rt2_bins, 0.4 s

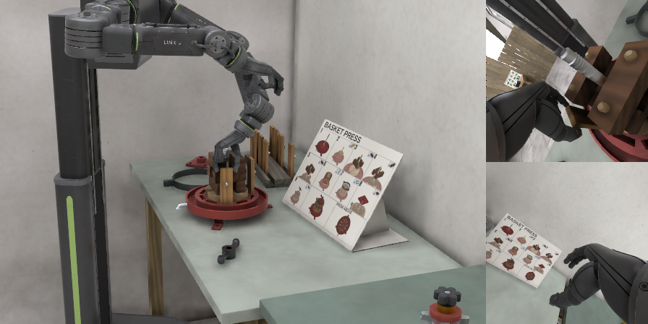R 492 -330 450, 20 19 -96, 89 38 26, 59, tips 12 4 105, 20 75 105, 6 75 106, -9 34 55, -18 33 50. L 365 -85 171, 3 -20 -98, 99 12 0, 26, tips 13 -12 105, 13 -66 106, 5 -36 61, -9 -34 53, -19 -34 47. Base. Camera 625 -2110 847, -10 95 -31, 99 11 1

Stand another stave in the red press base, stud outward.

0 128 128 128 128 128 128 69 128 128 128 128 128 128 128 128 128 128 128 128 128 128 128 132 143 174 130 130 154 171 128 128 128 128 128 128 128 128 128 128 128 130 128 128 128 128 128 128
